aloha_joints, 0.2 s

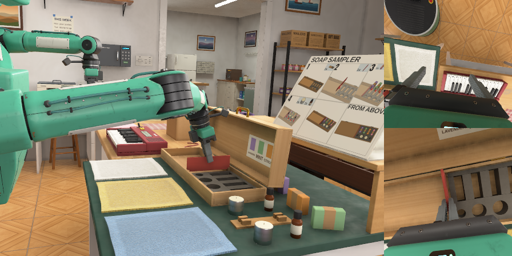R joints 100 -3 -104 62 -91 74 -114, 711 117 72, 30 1 -95, 1 -100 -1, 5. L joints 29 122 -13 125 123 -89 23, 339 468 239, 0 0 -100, 0 100 0, 110. Torso joints 455. Base. Camera 255 -932 379, 34 92 -17, 94 -34 5
[0.504, 2.122, -0.232, 2.176, 2.148, -1.554, 0.396, 1.00, 1.742, -0.060, -1.810, 1.084, -1.581, 1.293, -1.988, 0.04, 0.455, 0.000, 0.000, 0.000]

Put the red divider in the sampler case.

[0.504, 2.122, -0.232, 2.176, 2.148, -1.554, 0.396, 1.00, 1.737, -0.061, -1.813, 1.083, -1.585, 1.288, -1.986, 0.02, 0.455, 0.000, 0.000, 0.000]
